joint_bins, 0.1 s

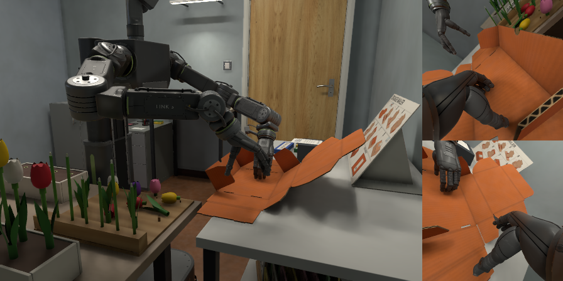R joints 51 62 -57 92 76 -51 -5, 559 -320 151, 0 0 -100, 88 48 0, 81, tips 13 -10 103, 18 89 104, 3 89 105, -11 90 102, -24 88 86. L joints 61 7 -75 54 91 -56 -55, 550 -67 65, 0 -2 -100, -2 100 -2, 66, tips 12 1 104, 18 -78 105, 3 -78 106, -10 -79 102, -23 -80 90. Torso joints 728. Base. Camera 722 -1075 413, -32 92 -23, 95 33 0

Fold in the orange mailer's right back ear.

133 111 133 90 143 123 89 255 128 128 128 128 128 128 128 128 128 128 128 128 128 128 128 128 128 128 129 128 128 129 162 128 128 128 128 128 128 128 128 128 128 128 128 128 128 128 128 128 128 128
